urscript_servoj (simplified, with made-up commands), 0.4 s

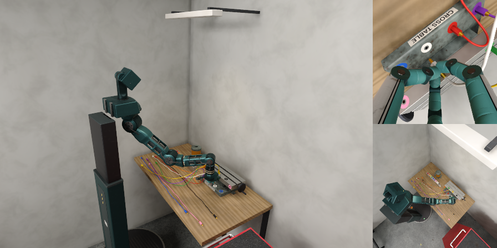R joints 51 44 59 0 -101 -76, 498 -375 947, 60 25 -76, 68 33 65, 0, tips 0 1 144, 9 5 150, -10 6 150. Torso joints 734. Base. Camera -559 -1320 1940, 59 71 -37, 77 -64 2
servoj([0.8973, 0.7609, 1.0289, 0.0047, -1.7570, -1.3246])
rq_move(255)
set_thumb([0.000, 0.001, 0.144])
set_index([0.009, 0.005, 0.150])
set_middle([-0.010, 0.006, 0.150])
set_torso([0.734])
set_base([0.000, 0.000, 0.0000])

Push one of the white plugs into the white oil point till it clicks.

servoj([0.8957, 0.7739, 0.8737, 0.0675, -1.6314, -1.2806])
rq_move(183)
set_thumb([0.000, 0.020, 0.128])
set_index([-0.030, -0.018, 0.108])
set_middle([0.029, -0.016, 0.109])
